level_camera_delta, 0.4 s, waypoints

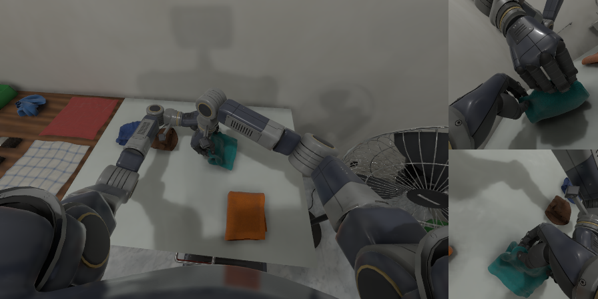R -52 552 342, 42 91 -4, -90 42 8, 3, tips 16 40 123, 21 58 125, 4 58 124, -13 54 121, -27 54 109. L -46 551 444, 69 72 -4, -72 70 4, 2, tips 16 -42 122, 22 -59 125, 4 -58 125, -13 -53 122, -28 -55 110. Base. Head 5 57. Camera 1431, 0 84 54, 100 0 0

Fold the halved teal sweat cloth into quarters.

R478519502500500505497t502519492i500489496m500495498r500500500l500500500 L478519502501500508498t502484493i499513495m500506497r500500500l500500500 B500500500
